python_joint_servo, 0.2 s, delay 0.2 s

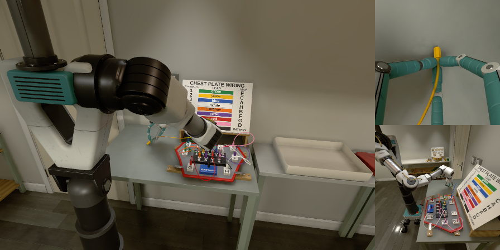R joints 42 25 -56 87 62 -69 27, 618 -3 889, 11 48 -87, 94 23 24, 3, tips 0 -7 200, 8 5 201, -6 3 200. Torso joints 520. Base. Camera -415 -365 1549, 88 12 -46, 14 -99 2
arm.servo_j([0.733, 0.436, -0.971, 1.519, 1.090, -1.212, 0.478])
arm.gripper.move(0.003)
arm.move_thumb(0.000, -0.007, 0.200)
arm.move_index(0.008, 0.005, 0.201)
arm.move_middle(-0.006, 0.003, 0.200)
torso.move(0.520)
base.move(0.000, 0.000, 0.000)

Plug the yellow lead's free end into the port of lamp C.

arm.servo_j([0.767, 0.560, -0.953, 1.730, 1.123, -1.346, 0.591])
arm.gripper.move(0.000)
arm.move_thumb(0.000, -0.004, 0.199)
arm.move_index(0.002, 0.000, 0.198)
arm.move_middle(-0.006, 0.003, 0.199)
